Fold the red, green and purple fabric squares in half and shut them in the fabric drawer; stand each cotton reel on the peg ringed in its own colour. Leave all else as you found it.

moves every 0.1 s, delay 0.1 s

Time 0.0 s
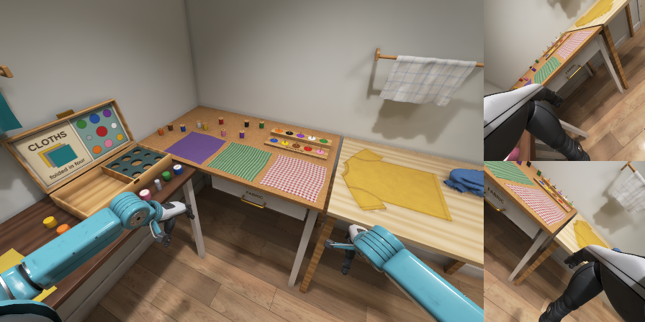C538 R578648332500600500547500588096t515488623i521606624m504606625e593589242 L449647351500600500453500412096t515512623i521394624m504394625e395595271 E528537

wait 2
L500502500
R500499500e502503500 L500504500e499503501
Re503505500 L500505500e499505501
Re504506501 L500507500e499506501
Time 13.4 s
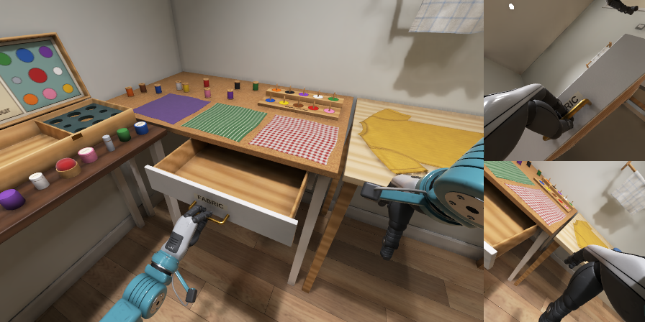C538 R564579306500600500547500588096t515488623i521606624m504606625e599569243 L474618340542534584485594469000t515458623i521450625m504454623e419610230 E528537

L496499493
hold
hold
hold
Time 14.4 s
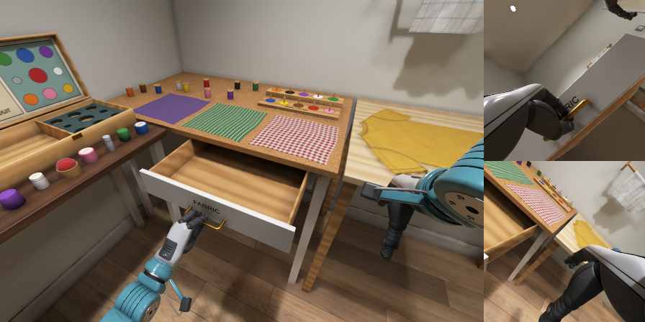C538 R564579306500600500547500588096t515488623i521606624m504606625e599569243 L473618338542534584485594470000t515462623i521449625m503452623e418610228 E528537

Lt500509500i500489500m500487501
Lt500518501i500484501m500484502
Li500484500m500481502
Lt500509500
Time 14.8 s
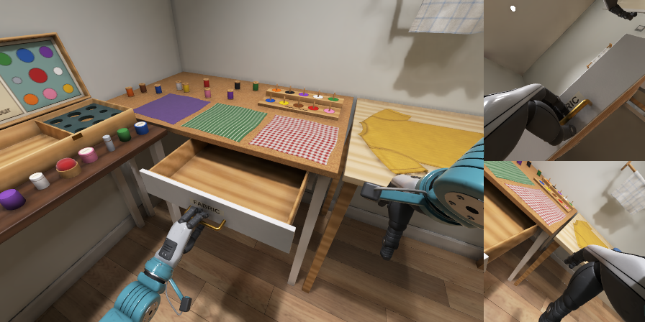C538 R564579306500600500547500588096t515488623i521606624m504606625e599569243 L473618338542534584485594470026t515476624i521434625m503436624e418610228 E528537

Lt500501500i500495500m500493501
hold
hold
Lm501499500
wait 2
L498498496
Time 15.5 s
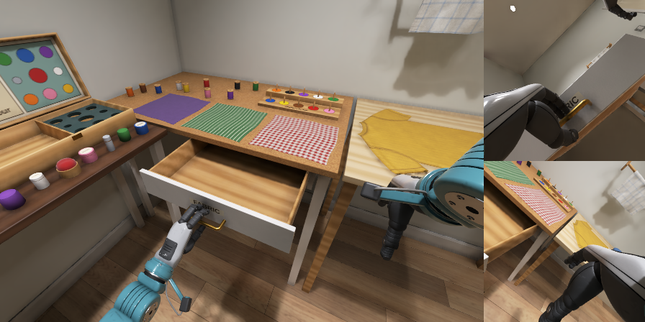C538 R564579306500600500547500588096t515488623i521606624m504606625e599569243 L473618338542534584485594470034t515477624i521429625m504429625e418610228 E528537

L496496491
L493494486
L491493484
L492494485
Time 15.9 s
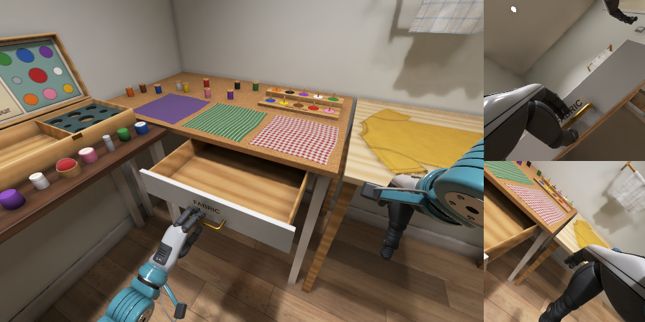C538 R564579306500600500547500588096t515488623i521606624m504606625e599569243 L470616333542534584485594469034t515477624i521429625m504429625e416607223 E528537

L495496489
L497498494
hold
hold
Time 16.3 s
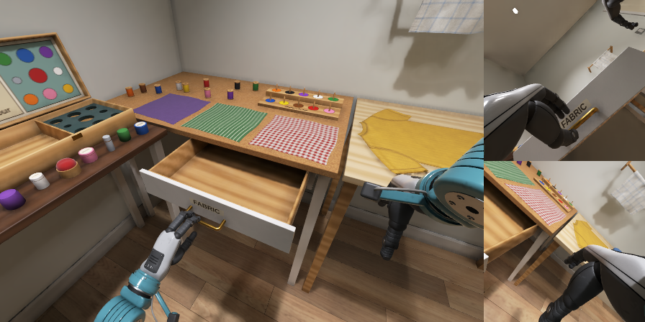C538 R564579306500600500547500588096t515488623i521606624m504606625e599569243 L469615329542534584485594469034t515477624i521429625m504429625e414605220 E528537

hold
R500497500 L500497500
R499490499e494497500 L500490500e500495499
R499481499501500500500e489491497 L500482500e500488499
R499474499e487485496 L500475500e499483499
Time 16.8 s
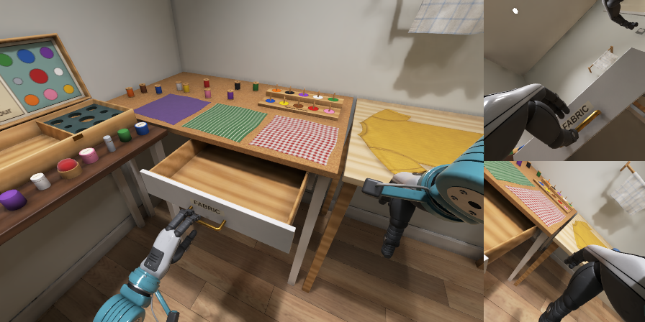C538 R565578307500600501547500588096t515488623i521606624m504606625e598570244 L470613331542534584485594470034t515477624i521429625m504429625e415605221 E528537

R500472499e486483497 L500472499e499482499
R501476500e487485497 L500475500500500500500e499483499
R500481500e489486495 L500481500e500484500
R500483500e488486495 L500483500e500484500
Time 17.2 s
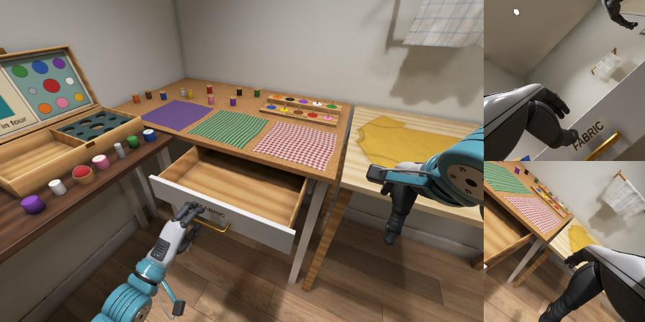C538 R567576311500600501547499588096t515488623i521606624m504606625e595573247 L472612335542534584485594470034t515477624i521429625m504429625e417607225 E528537

R500483501e487487495 L500482500e500483500
R500488501e486490493 L500487500e500483501
R501496501499500500500e488498495 Le500490501
hold
